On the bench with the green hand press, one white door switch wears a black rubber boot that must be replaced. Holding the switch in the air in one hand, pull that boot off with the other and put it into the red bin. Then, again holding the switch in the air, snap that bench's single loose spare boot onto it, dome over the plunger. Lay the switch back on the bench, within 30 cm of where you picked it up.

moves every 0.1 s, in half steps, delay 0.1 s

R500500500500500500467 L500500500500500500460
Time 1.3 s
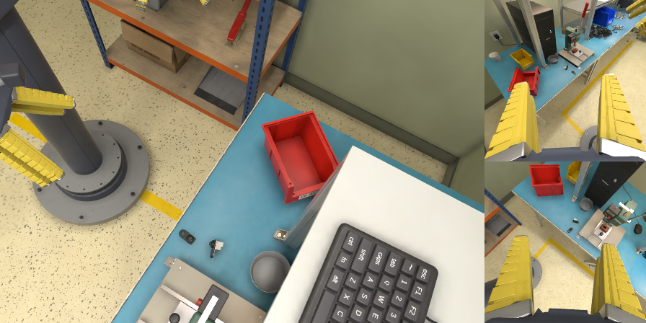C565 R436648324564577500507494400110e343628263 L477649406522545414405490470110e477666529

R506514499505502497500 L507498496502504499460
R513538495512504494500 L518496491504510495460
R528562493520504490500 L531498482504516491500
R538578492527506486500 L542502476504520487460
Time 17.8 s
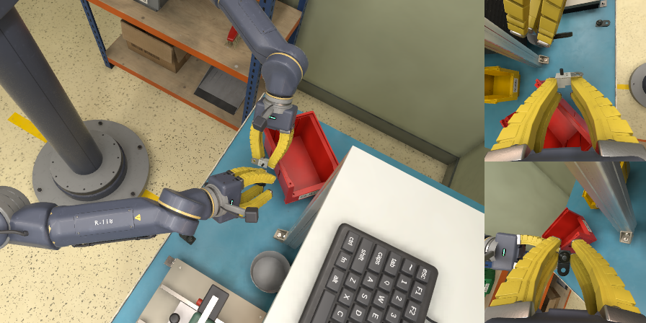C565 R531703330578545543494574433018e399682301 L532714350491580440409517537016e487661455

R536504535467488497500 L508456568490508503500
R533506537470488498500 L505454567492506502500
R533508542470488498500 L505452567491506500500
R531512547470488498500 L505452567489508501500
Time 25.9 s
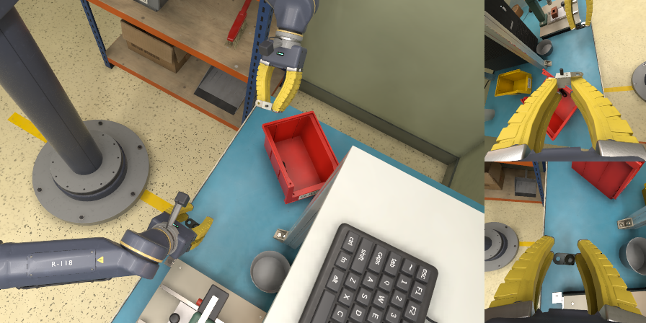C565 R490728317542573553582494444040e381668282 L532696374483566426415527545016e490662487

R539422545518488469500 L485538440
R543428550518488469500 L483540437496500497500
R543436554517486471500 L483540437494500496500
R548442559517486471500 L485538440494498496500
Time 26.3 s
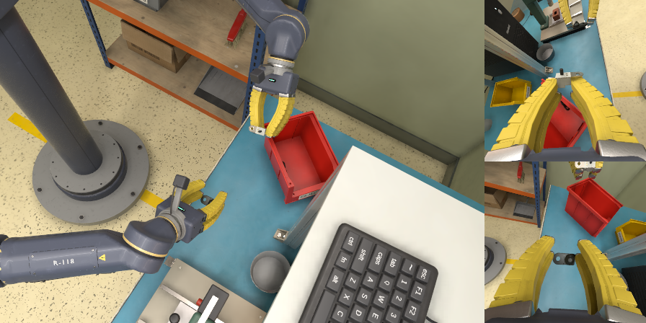C565 R499711327551555566585481450040e383670283 L529704361484563424415531544016e488667477

R550448562518488469500 L486538442496498497500
R550454562518488469500 L487534444495500496500
R550460562517488471500 L487532448494500496500
R542468552513492478500 L490524463
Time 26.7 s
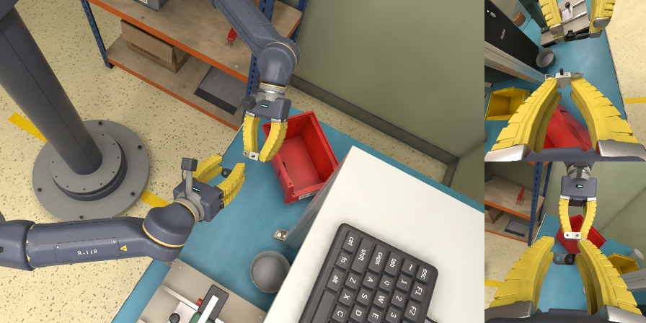C565 R511699342553533578584467457040e393677294 L526713347485560421416534542016e483673463

R532480540509496487500 L493516477497498499500
R520488526504498494500 L497508486
R513492516 L498504492499500498500
R505496506
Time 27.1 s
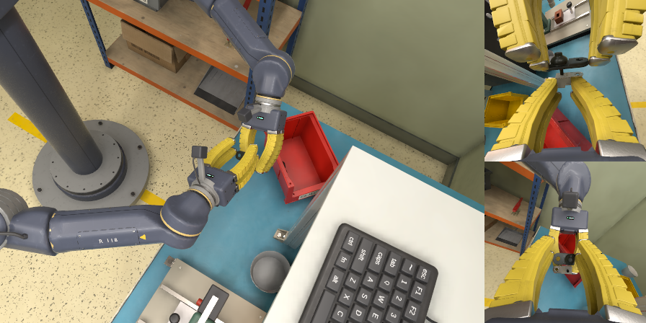C565 R516696348553526581583463457040e398679298 L525716344486559421416535541016e482675460

R501500502
hold
L500500500
hold
R500506496502502499500
R498512487501502497500
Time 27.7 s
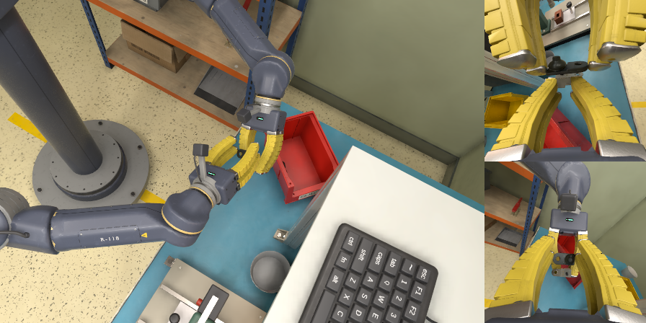C565 R516696348554526580582463457040e398679299 L525716343486559421416536541016e482675460

R496522479501502497500
R496530475501504497500
R496526479
R498514487
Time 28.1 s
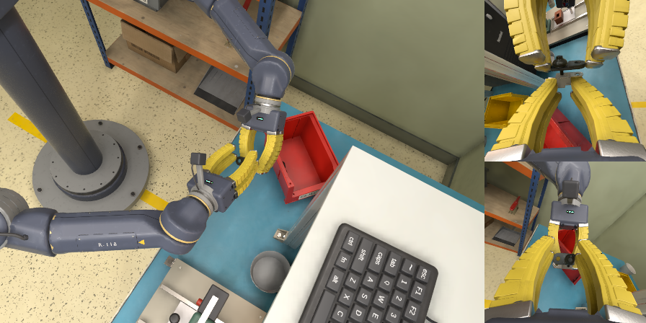C565 R516701345556524579581462455040e397681299 L525716343486559421416536541016e482675460

R500506496
R500504500
R500502500
hold
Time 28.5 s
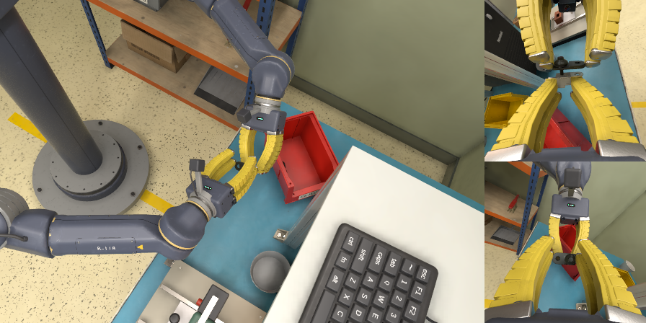C565 R516703343556524579581462455041e396682300 L525716343486559421416536541016e482675460

hold
hold
hold
hold
